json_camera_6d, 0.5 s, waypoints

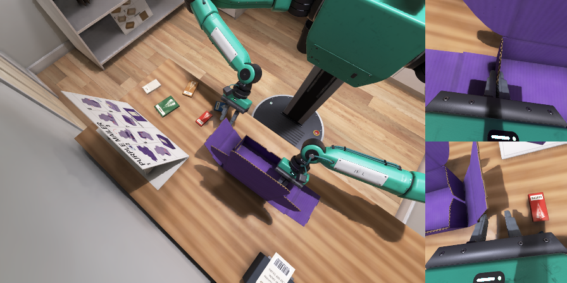R 60 -91 805, -36 74 57, -76 -58 28, 35. L 254 186 753, -41 74 53, -77 -59 23, 3. Base. Camera 1628, -1 -35 -94
{"right": {"position": [0.060, -0.091, 0.805], "rotation": [-0.538, 0.333, -0.775, -0.762, -0.584, 0.278], "gripper": 0.035}, "left": {"position": [0.254, 0.186, 0.753], "rotation": [-0.486, 0.318, -0.814, -0.774, -0.590, 0.232], "gripper": 0.003}, "base": [0.000, 0.000, 0.000]}

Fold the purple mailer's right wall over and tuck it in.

{"right": {"position": [0.085, -0.067, 0.765], "rotation": [-0.640, 0.261, -0.723, -0.733, -0.489, 0.473], "gripper": 0.075}, "left": {"position": [0.254, 0.187, 0.761], "rotation": [-0.494, 0.295, -0.818, -0.757, -0.608, 0.238], "gripper": 0.000}, "base": [0.001, 0.000, 0.000]}
